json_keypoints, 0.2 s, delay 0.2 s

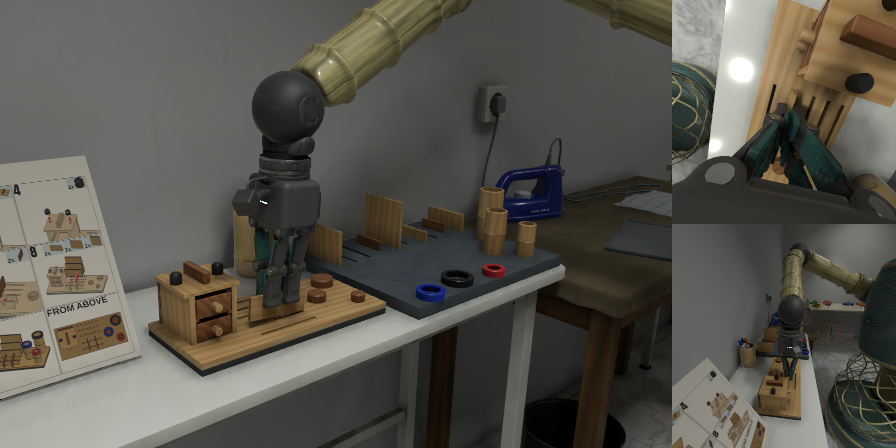R 610 234 56, 0 7 -100, 99 -11 0, 3. Camera 21 766 377, 65 -71 -28, -73 -68 2
{"arm": {"points": [609.9, 224.9, 176.1, 598.7, 235.0, 56.4, 622.0, 232.3, 56.3]}}

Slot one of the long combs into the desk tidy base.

{"arm": {"points": [612.0, 224.5, 171.1, 602.5, 234.4, 51.5, 622.5, 232.1, 51.4]}}
